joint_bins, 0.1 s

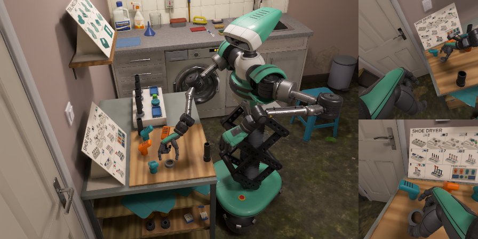R joints 68 -3 -84 66 18 -55 114, 575 216 57, 17 57 -80, 96 -28 1, 47, tips 15 4 124, 15 90 125, 6 43 74, -10 40 66, -22 39 60. L joints 94 124 -81 130 101 -56 10, 336 422 231, 1 -20 -98, -100 -3 0, 29, tips 15 -16 125, 15 -77 126, 7 -44 74, -10 -41 66, -21 -39 59. Torso joints 259. Base. Camera 766 1347 1118, -18 -79 -58, -96 27 -6

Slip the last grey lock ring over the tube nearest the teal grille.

129 127 127 127 129 129 129 127 128 128 128 128 128 128 128 128 128 128 128 128 128 128 128 128 128 128 128 128 128 128 78 128 128 128 128 128 128 128 128 128 128 128 128 128 128 128 128 128 128 128
